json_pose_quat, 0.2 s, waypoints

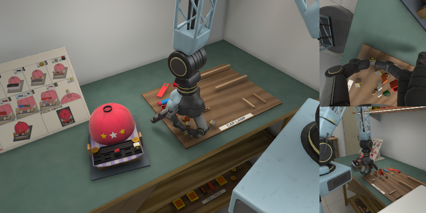R 461 13 32, 0 0 -100, 100 8 0, 11, tips 0 -20 158, 30 122 159, 0 15 160, -30 121 160. Camera 77 481 656, 56 -52 -64, -71 -70 -6
{"arm": {"position": [0.461, 0.013, 0.032], "rotation": [0.001, -0.678, -0.735, -0.001], "gripper": 0.011, "thumb": [0.000, -0.020, 0.158], "index": [0.030, 0.122, 0.159], "middle": [0.000, 0.015, 0.160], "ring": [-0.030, 0.121, 0.160]}}

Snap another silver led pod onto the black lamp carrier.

{"arm": {"position": [0.460, 0.016, 0.052], "rotation": [0.001, -0.675, -0.738, -0.001], "gripper": 0.000, "thumb": [0.000, -0.015, 0.156], "index": [0.030, 0.118, 0.163], "middle": [0.000, 0.009, 0.157], "ring": [-0.030, 0.115, 0.165]}}
